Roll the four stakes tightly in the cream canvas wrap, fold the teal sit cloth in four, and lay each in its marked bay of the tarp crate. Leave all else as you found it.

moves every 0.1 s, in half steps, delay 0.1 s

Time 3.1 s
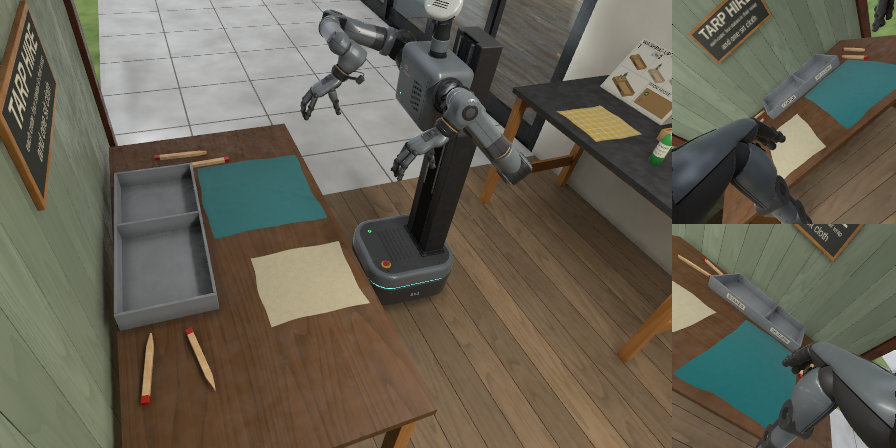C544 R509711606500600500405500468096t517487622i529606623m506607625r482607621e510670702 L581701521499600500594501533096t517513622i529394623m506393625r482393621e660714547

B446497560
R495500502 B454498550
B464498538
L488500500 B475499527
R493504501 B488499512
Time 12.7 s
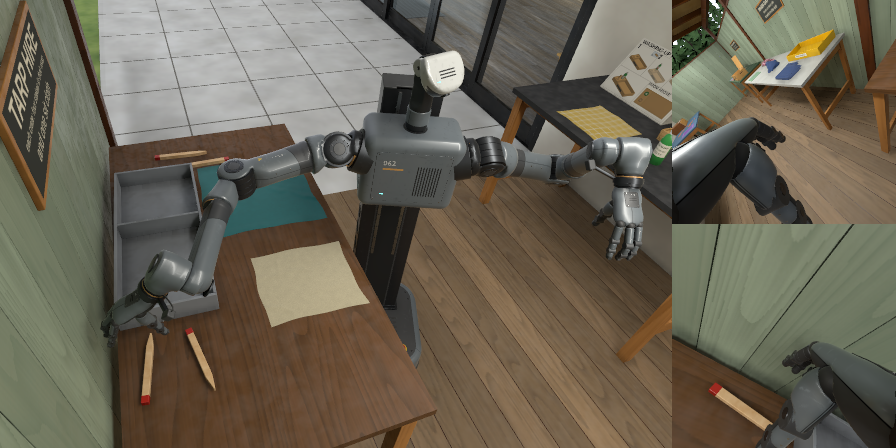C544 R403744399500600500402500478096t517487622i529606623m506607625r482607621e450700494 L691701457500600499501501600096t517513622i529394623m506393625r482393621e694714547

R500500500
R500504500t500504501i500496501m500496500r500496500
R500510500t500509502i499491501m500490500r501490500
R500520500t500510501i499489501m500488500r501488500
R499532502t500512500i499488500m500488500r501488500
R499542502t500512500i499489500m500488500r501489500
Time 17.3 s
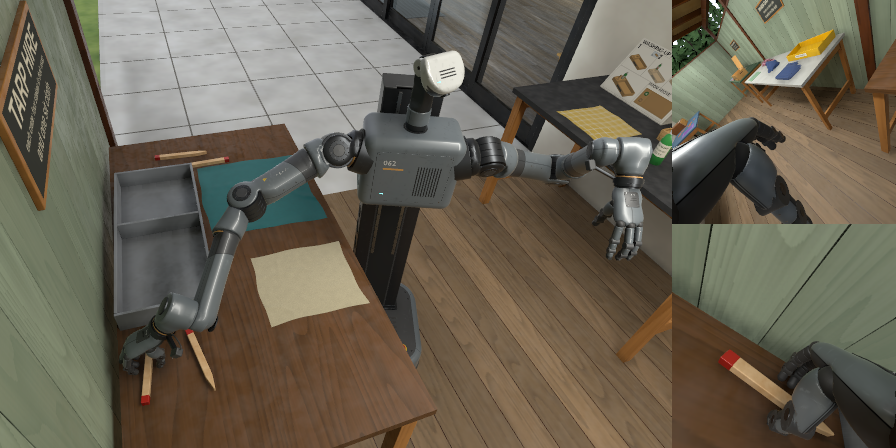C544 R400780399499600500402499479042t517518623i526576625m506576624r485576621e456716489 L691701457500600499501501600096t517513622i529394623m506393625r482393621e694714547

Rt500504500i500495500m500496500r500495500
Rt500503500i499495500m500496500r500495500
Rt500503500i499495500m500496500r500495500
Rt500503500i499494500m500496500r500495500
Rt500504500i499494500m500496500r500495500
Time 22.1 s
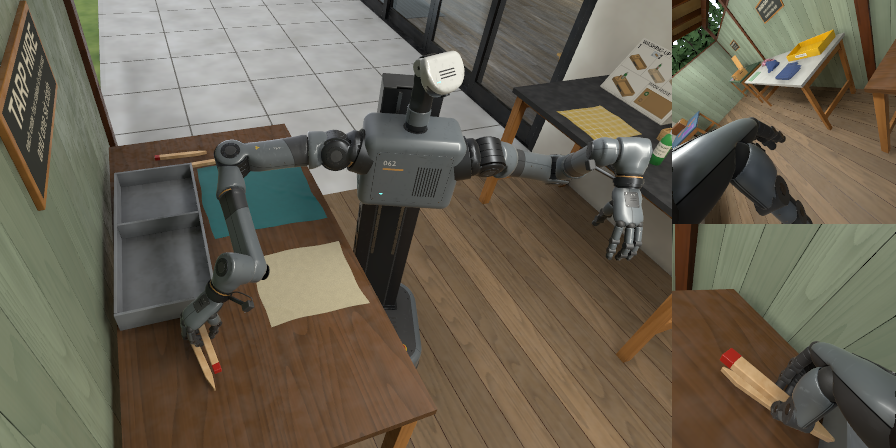C544 R438763410500600500415500447013t517529623i525559624m506558624r486557620e444698512 L691701457500600499501501600096t517513622i529394623m506393625r482393621e694714547

R524556511
R517548507500498500500
R510538503
R504530502
R500524500
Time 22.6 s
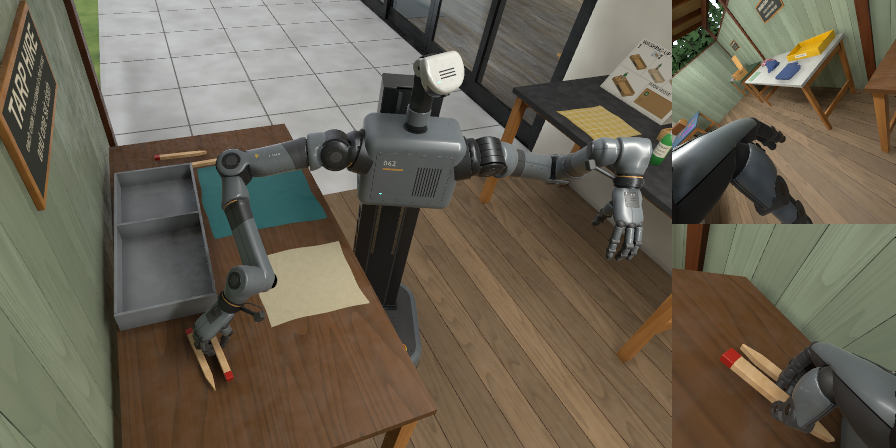C544 R443776412499600499416499445013t517529623i525559624m506558624r486557620e445706513 L691701457500600499501501600096t517513622i529394623m506393625r482393621e694714547

R500516500
R500512500
hold
hold
hold
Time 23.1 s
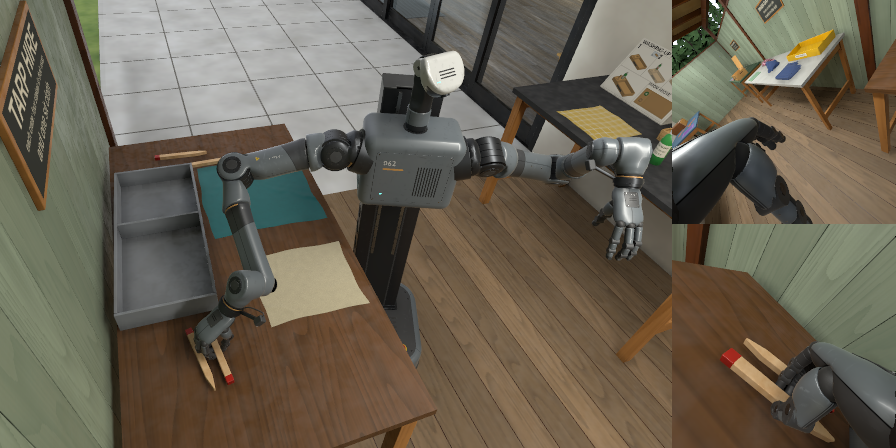C544 R443780412499600499416499445013t517529623i525559624m506558624r486557620e445708512 L691701457500600499501501600096t517513622i529394623m506393625r482393621e694714547

hold
R502496501t502511498i499494498m500496498r500499500
R504492502t501504499i500498499m500499499
R504476502t500499500i500501500m500501500r500501500
R502462501i500501500m500502500r500502500e495470502
R500472500t500499500i500502500m500502500r500503500
R500488500t500498500i500502500m500502500r500503500
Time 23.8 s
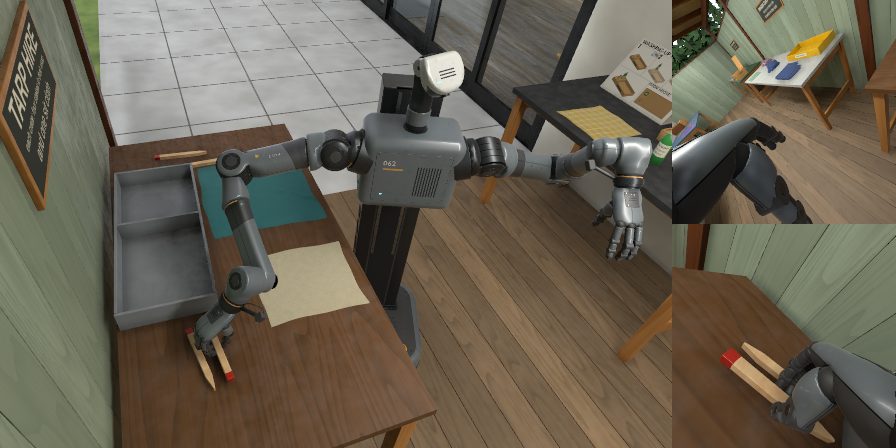C544 R443775413499600499416499445016t517527623i525560624m506560624r486558621e445705513 L691701457500600499501501600096t517513622i529394623m506393625r482393621e694714547

Rt500495500i501507500m500507500r499507500
Rt500496500i501507500m500508500r499508500
Rt500499500r499507500
Rt500501500
Rt500499500i500503500m500503500r500504500
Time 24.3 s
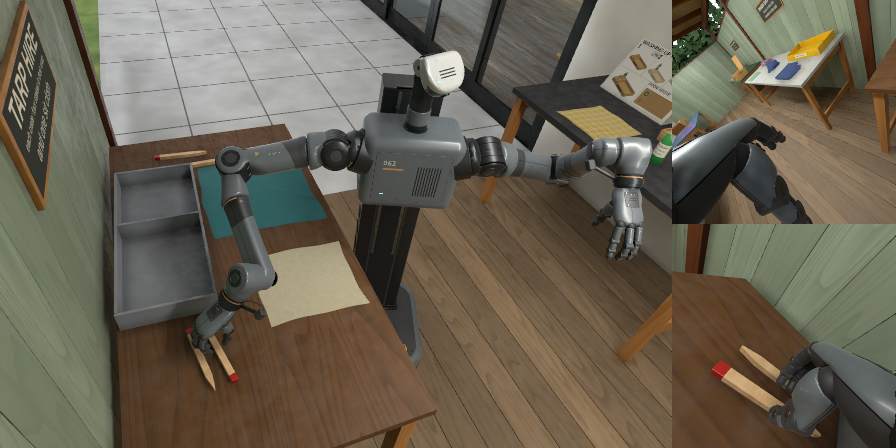C544 R443774413499600499416499445028t517523623i525568624m506568624r486568621e444704513 L691701457500600499501501600096t517513622i529394623m506393625r482393621e693714547

R496500498t500493500i501508500m500508500r499508500
R493500496t500488500i501513500m500513500r499513500
R488502493500502500500t500484500i502516500m500516500r499515501
R485502490500504500500t500482500i502517500m500517500r498517500
R485504490500504500500t500484500i501515500m500515500r499515500
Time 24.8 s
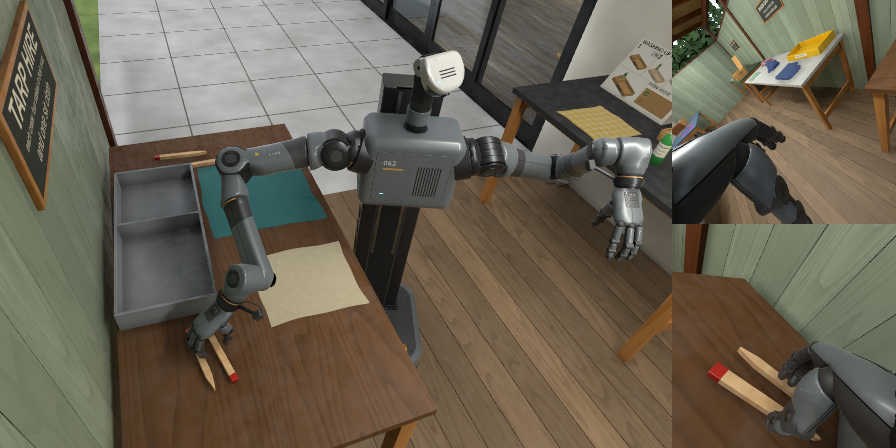C544 R442774412499600499416499446052t517513623i527581625m506582624r484582621e445704512 L691701457500600499501501600096t517513622i529394623m506393625r482393621e693714547

R487510491t500490500
R489518494499502502500
R496524498
R497524501
R499516502
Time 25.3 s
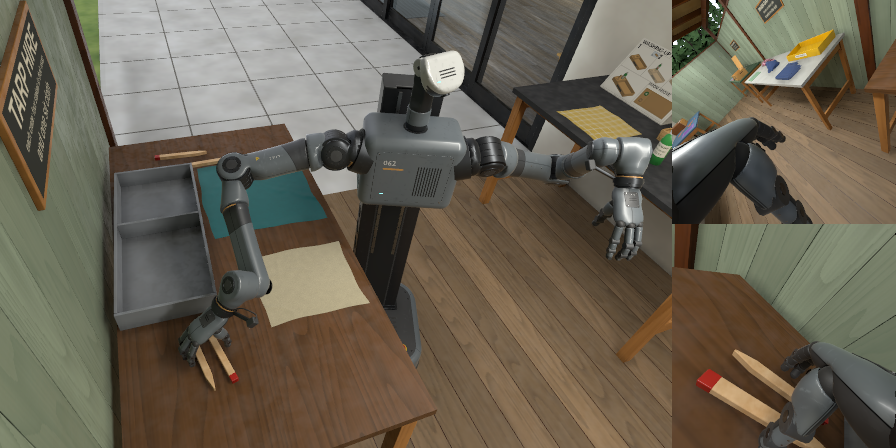C544 R439778410499600499415498448083t517497624i528596625m506596624r483596621e446708510 L691701457500600499501501600096t517513622i529394623m506393625r482393621e693714547

R500508500
hold
hold
hold
Rt500505500i499494500m500495500r500495500
R500500500500502500500
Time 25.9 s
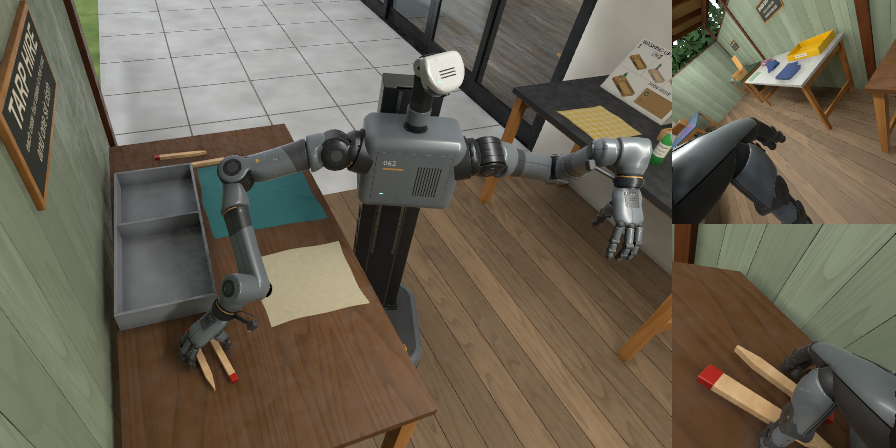C544 R439780410499600499415498448083t517497624i528596625m506596624r483596621e446709510 L691701457500600499501501600096t517513622i529394623m506393625r482393621e693714547

Rt500505500i499495500m500495500r500495500
Rt500505500i499495500m500495500r500495500
Rt500505500i499494500m500495500r500495500
Rt500505500m500495500r500495500
Rt500504500i499495500m500495500r500495500
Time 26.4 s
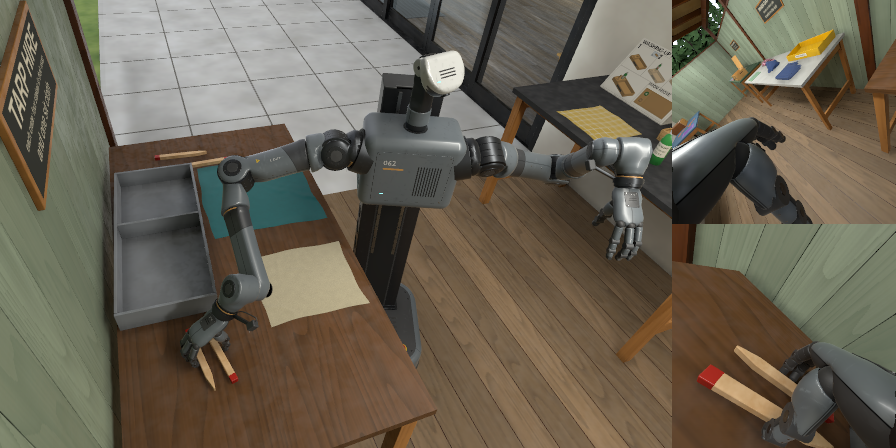C544 R439780410499600499414498448065t517505624i527586625m506588624r484588621e446709510 L691701457500600499501501600096t517513622i529394623m506393625r482393621e693714547

Rt500504500i499495500m500495500r500495500
Rt500504500i500495500m500495500r500495500
Rt500504500i500495500m500495500r500495500
Rt500504500i500495500m500495500r500495500
Rt500504500i500495500m500495500r500495500
